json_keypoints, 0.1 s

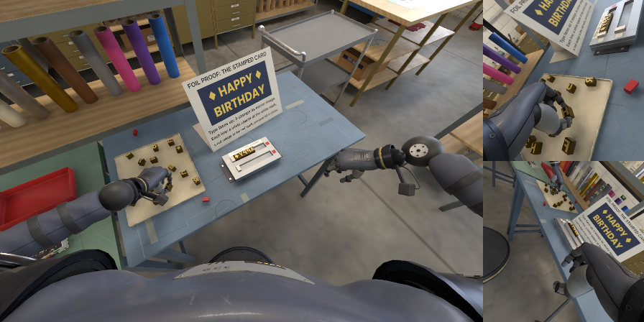R 400 -300 133, 1 5 -100, 34 94 5, 21, tips 15 22 125, 15 72 126, 7 43 74, -10 40 66, -21 39 59. L 384 284 54, 5 -1 -100, -99 16 -5, 9, tips 15 -30 124, 16 -64 125, 7 -44 69, -10 -40 61, -21 -40 55. Base. Camera 119 2 676, 52 2 -85, 3 -100 0
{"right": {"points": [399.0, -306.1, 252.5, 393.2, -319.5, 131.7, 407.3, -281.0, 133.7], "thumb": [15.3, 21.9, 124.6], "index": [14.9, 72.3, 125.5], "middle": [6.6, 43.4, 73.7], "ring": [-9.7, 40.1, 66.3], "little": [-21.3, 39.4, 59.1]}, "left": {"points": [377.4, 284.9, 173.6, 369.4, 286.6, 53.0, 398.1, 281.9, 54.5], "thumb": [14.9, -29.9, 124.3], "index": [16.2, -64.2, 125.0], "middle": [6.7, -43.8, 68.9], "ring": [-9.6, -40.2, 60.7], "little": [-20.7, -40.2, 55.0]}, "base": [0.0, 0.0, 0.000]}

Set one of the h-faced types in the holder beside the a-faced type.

{"right": {"points": [399.0, -306.4, 252.5, 393.1, -319.8, 131.6, 407.3, -281.2, 133.6], "thumb": [15.3, 22.1, 124.6], "index": [14.8, 72.0, 125.5], "middle": [6.5, 43.5, 73.9], "ring": [-9.8, 40.1, 66.4], "little": [-21.3, 39.7, 59.1]}, "left": {"points": [381.7, 277.8, 204.8, 377.5, 278.7, 84.4, 397.3, 275.7, 85.4], "thumb": [16.9, -48.4, 118.3], "index": [18.5, -46.2, 118.9], "middle": [6.6, -43.8, 66.4], "ring": [-9.7, -40.2, 58.9], "little": [-20.8, -39.9, 53.3]}}
